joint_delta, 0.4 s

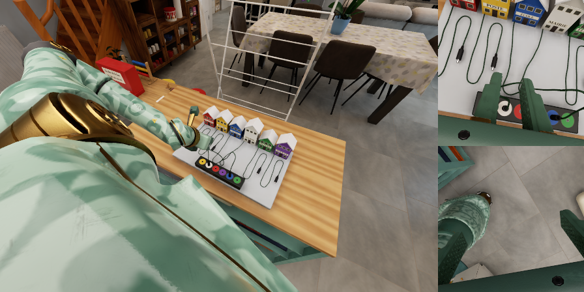R joints 91 -7 69 106 29 144 24, 336 -500 444, 0 0 -100, 0 -100 0, 110. L joints 24 89 -70 137 20 -67 -59, 330 399 199, 62 18 -76, 29 -96 1, 23. Torso joints 447. Base. Head 48 52. Camera 84 56 697, 41 46 -79, 74 -67 0

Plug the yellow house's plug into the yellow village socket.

L598451588324925547133500 B500500500 E499500
